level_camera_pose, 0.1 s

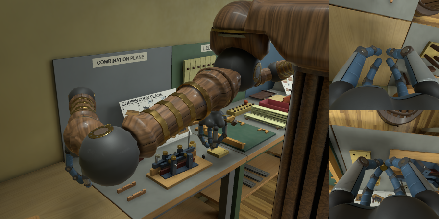R 234 633 1288, 0 100 0, -100 0 -6, 17, tips 0 -18 179, 17 0 178, 0 19 178, -20 0 178. L -251 558 865, 0 100 0, 99 0 13, 25, tips 0 22 179, 23 0 179, 0 -23 179, -22 0 179. Base. Camera 728, 0 33 94, 100 -1 0
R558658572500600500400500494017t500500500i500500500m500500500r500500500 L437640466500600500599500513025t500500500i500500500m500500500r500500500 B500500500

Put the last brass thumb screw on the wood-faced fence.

R550654563500600499401499484002t500516491i481499488m500478487r519500489
